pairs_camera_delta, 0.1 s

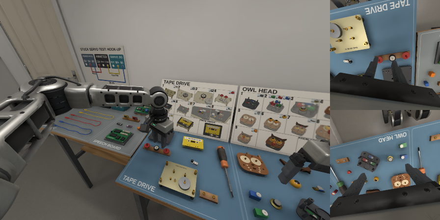R 374 190 277, 0 87 49, -95 -15 27, 110. L -24 138 474, 0 87 48, -74 -32 59, 38. Base. Camera 434, 0 -87 -49

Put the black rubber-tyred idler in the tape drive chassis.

R: position x=+0 y=+0 z=+0 | L: position x=-15 y=-2 z=+25 rotation rx=+0.5 ry=+10.0 rz=+5.6 | base forward=+0 left=+0 turn_left=+0.0
